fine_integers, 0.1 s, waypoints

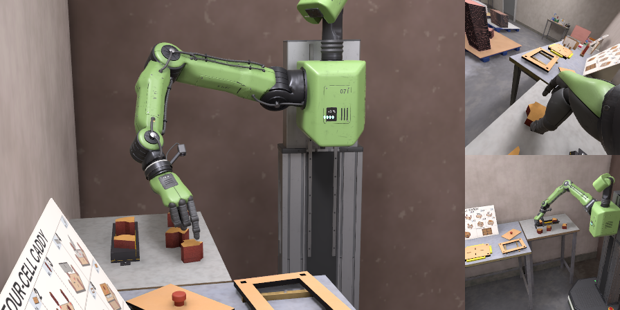R 481 -418 71, -6 23 -97, 93 37 3, 44, tips 15 6 124, 16 87 126, 6 44 74, -10 40 66. Base. Camera 1791 -384 474, -98 5 -17, 5 100 -1
48055,-41835,7072,-16493,-24497,-2396,4381,1510,649,12442,1551,8710,12552,618,4350,7402,-996,4019,6603,0,0,0

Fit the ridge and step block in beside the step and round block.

47882,-41667,6016,-16497,-24415,-2460,4403,1519,677,12442,1553,8685,12552,619,4341,7367,-998,4019,6613,-29,0,-10
